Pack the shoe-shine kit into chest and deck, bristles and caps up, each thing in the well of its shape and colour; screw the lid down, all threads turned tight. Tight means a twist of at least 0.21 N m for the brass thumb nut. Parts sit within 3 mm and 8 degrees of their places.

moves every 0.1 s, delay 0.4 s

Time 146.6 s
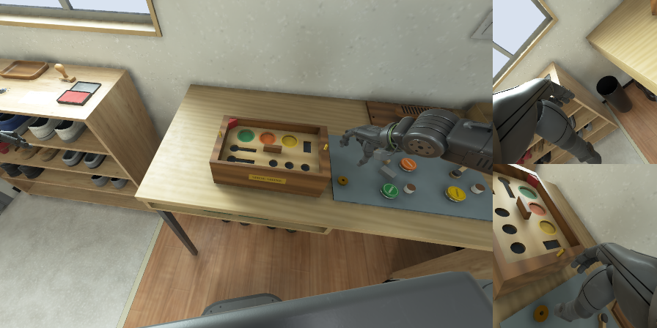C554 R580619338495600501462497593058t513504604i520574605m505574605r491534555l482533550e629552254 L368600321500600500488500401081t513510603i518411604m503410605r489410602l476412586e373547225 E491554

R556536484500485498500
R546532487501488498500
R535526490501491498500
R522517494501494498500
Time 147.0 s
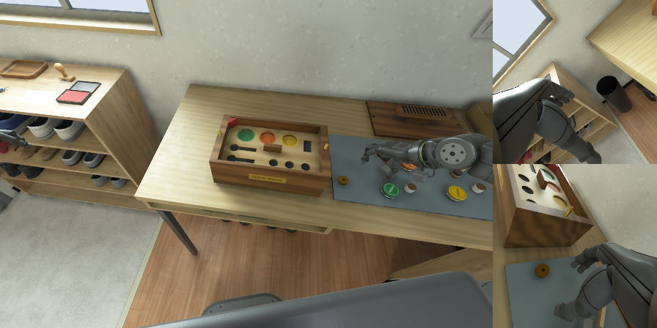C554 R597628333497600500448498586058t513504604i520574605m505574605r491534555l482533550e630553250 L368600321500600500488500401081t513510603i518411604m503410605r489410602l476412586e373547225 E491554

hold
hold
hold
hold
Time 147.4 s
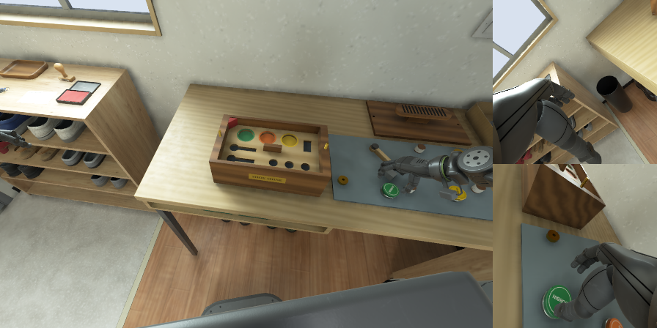C554 R613640328499600500436499577058t513504604i520574605m505574605r491534555l482533550e630554252 L368600321500600500488500401081t513510603i518411604m503410605r489410602l476412586e373547225 E491554

hold
hold
hold
R499499499
R498500498
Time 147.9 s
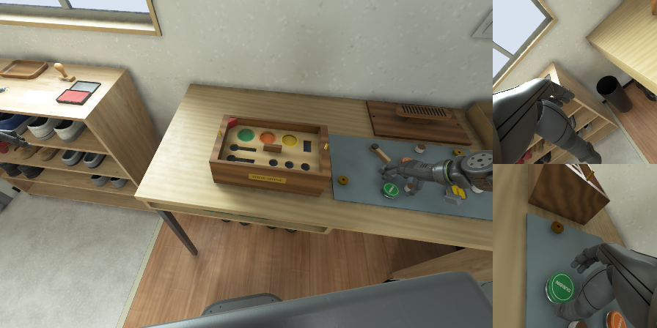C554 R615641328500600500435500576058t513504604i520574605m505574605r491534555l482533550e630554252 L368600321500600500488500401081t513510603i518411604m503410605r489410602l476412586e373547225 E491554

hold
hold
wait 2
R500505500
R500510500t500504500i500497500m500497500
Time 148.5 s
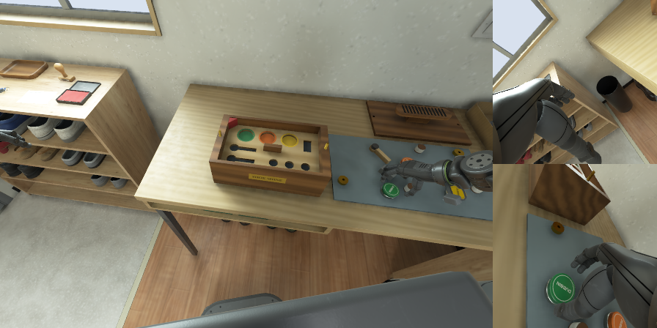C554 R614641328500600500435500576058t513504604i520574605m505574605r491534555l482533550e630554252 L368600321500600500488500401081t513510603i518411604m503410605r489410602l476412586e373547225 E491554

R500516500t500506500i500498500m500498500
R500518500t500512500i499495500m500495500r500500498l500500499
R500515499t500502500i500499500m500500501r500499500l500499500
Ri500499500m500499500
Rr500500501l500500501
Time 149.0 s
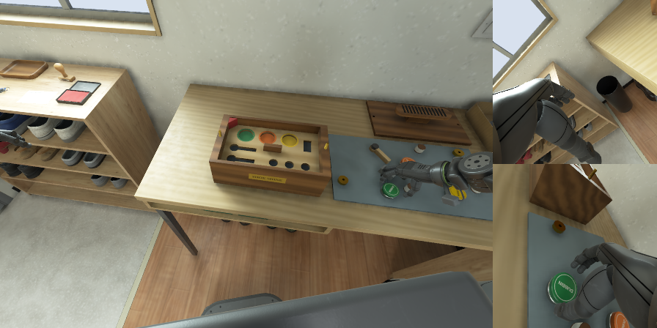C554 R614643328500600500435500576055t513505604i520573605m505573605r491534555l482533550e629554253 L368600321500600500488500401081t513510603i518411604m503410605r489410602l476412586e373547225 E491554

Rt500503500i500497500m500497500
Rt500505500i500495500m500495500
Ri500495500
Rt500500501i500499500m501500500
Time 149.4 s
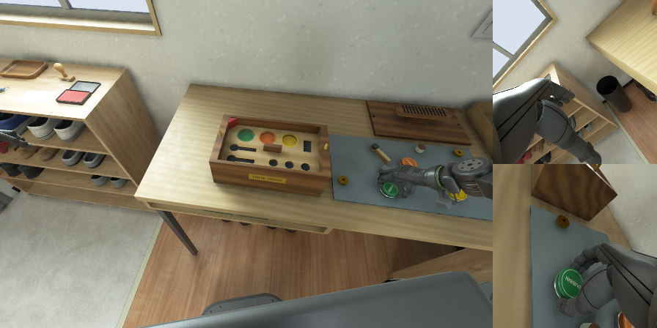C554 R614648328500600500435500576049t513509604i520571605m505571605r491533555l482532550e629554257 L368600321500600500488500401081t513510603i518411604m503410605r489410602l476412586e373547225 E491554

Rt500507500i500498500m500498500r500500499l500500499
Rt501515498i499495499m500495499r500500497l500500498
Rt501520496i499492499m500492498l501500498
Rl501500498
Ri499490499m500490498r500500498l501501498
Rr500500498
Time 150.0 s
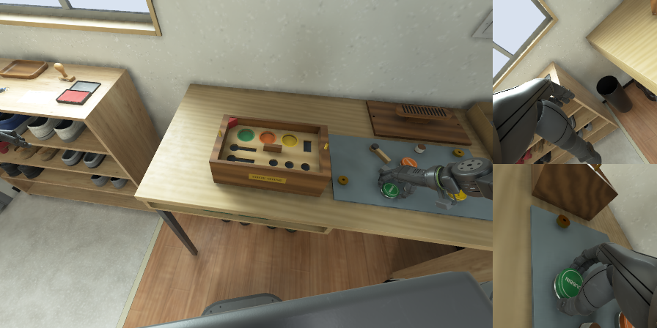C554 R614648328500600500435500576044t513512605i520567605m505568605r491534555l482533550e629554258 L368600321500600500488500401081t513510603i518411604m503410605r489410602l476412586e373547225 E491554

Rr500500498l500500498
Rr500500498l500500498
hold
R500497499t501518496r500501498l500500498
R496488500
R490476503500499501500
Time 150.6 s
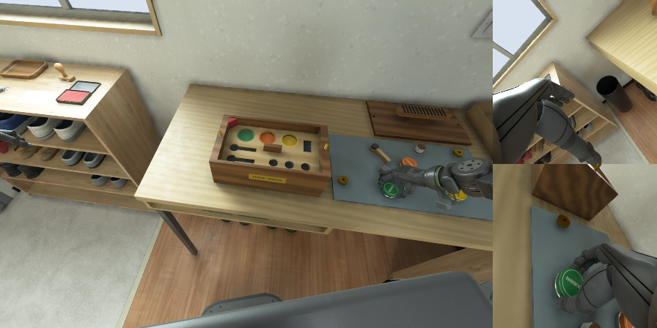C554 R614648328500600500435500576041t513514604i520567605m505568605r492534551l482534546e629554258 L368600321500600500488500401081t513510603i518411604m503410605r489410602l476412586e373547225 E491554

R477465508500497501500r500501498l500501499
R463458514500495500500
R452456517500493500500
R446455520500493500500
R444455521500493500500
